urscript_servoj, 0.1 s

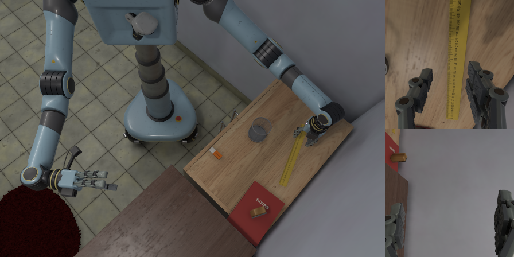R joints 66 1 31 90 -86 5, 688 -24 330, 9 100 -1, 0 1 100, 104. L joints 40 50 47 40 -97 -59, 450 679 85, 1 -4 -100, 46 89 -4, 46. Torso joints 458. Camera 845 210 1139, -38 1 -92, 0 100 1
servoj([1.1476, 0.0174, 0.5386, 1.5642, -1.5012, 0.0799]) # right
rq_move(1) # right
servoj([0.6944, 0.8755, 0.8169, 0.6962, -1.6891, -1.0273]) # left
rq_move(143) # left
set_torso([0.458])

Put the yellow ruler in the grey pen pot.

servoj([1.1469, 0.0176, 0.5404, 1.5650, -1.5029, 0.0807]) # right
servoj([0.7249, 0.8462, 0.7125, 0.6270, -1.6160, -1.0635]) # left
